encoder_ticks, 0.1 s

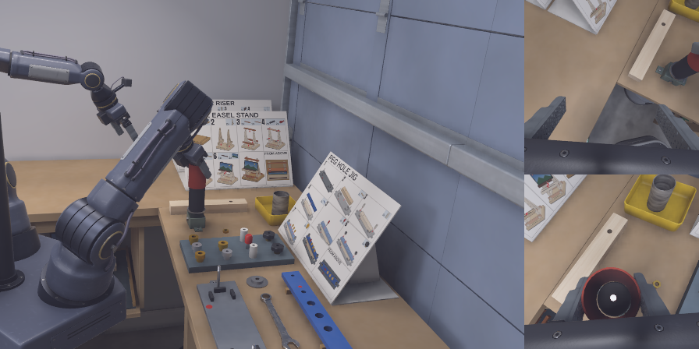R joints -8 43 29 90 -78 52 75, 602 -31 178, 60 -3 -80, -5 -100 0, 53. L joints 45 19 67 102 -47 52 20, 514 196 259, 48 -14 -86, -27 -96 0, 110. Torso joints 557. Base. Camera -580 -1051 747, 78 52 -34, 58 -81 7
1953,2537,2375,3068,1165,2644,2900,53,2559,2269,2807,3203,1518,2644,2272,110,557,0,0,2048

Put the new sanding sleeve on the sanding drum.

1953,2543,2368,3073,1156,2636,2911,51,2559,2269,2807,3203,1518,2644,2272,110,557,0,0,2048
